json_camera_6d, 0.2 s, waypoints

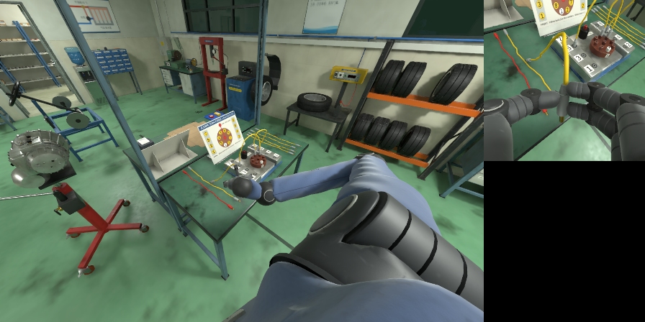R -18 105 851, -7 4 100, 98 -18 8, 7, tips 0 -17 159, 15 11 161, -15 14 160. Base. Head -40 39. Camera 1734, 0 -77 -64
{"arm": {"position": [-0.018, 0.105, 0.851], "rotation": [-0.182, -0.983, 0.022, 0.981, -0.180, 0.077], "gripper": 0.007, "thumb": [0.000, -0.017, 0.159], "index": [0.015, 0.011, 0.161], "middle": [-0.015, 0.014, 0.160]}, "base": [0.000, 0.000, 0.000], "head": [-0.698, 0.689]}

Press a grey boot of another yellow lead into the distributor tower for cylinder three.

{"arm": {"position": [0.024, 0.094, 0.881], "rotation": [-0.187, -0.982, -0.027, 0.980, -0.188, 0.065], "gripper": 0.000, "thumb": [0.000, 0.001, 0.147], "index": [0.015, -0.005, 0.151], "middle": [-0.015, -0.002, 0.152]}, "base": [0.000, 0.000, 0.000], "head": [-0.696, 0.690]}
